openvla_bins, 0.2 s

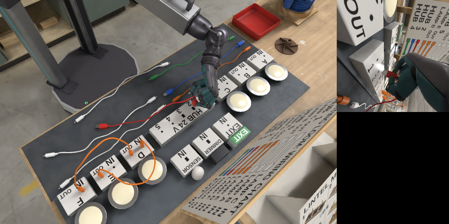R 83 -28 805, -73 65 19, 56 74 -37, 0, tips 18 34 105, 19 59 104, 7 32 71, -7 28 66, -17 29 61. Base. Camera 769, 1 -49 -87

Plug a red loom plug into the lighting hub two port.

128 128 129 127 127 129 1 128 128 128 128 128 128 128 128 128 128 128 128 128 128 128 128 128 128
